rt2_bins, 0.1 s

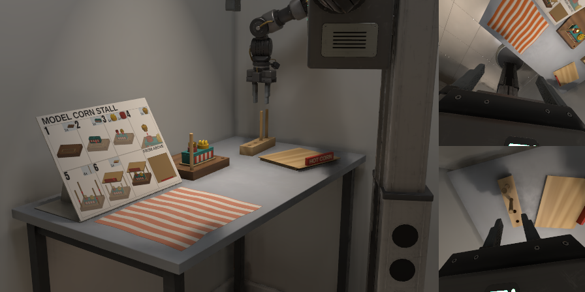R 300 -723 198, 0 0 -100, -90 43 0, 40. L 311 56 545, 0 0 -100, 0 -100 0, 110. Base. Camera 144 1375 519, 15 -96 -23, -99 -15 0

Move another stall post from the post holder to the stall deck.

0 127 126 128 128 128 128 163 128 128 128 128 128 128 0 128 128 128
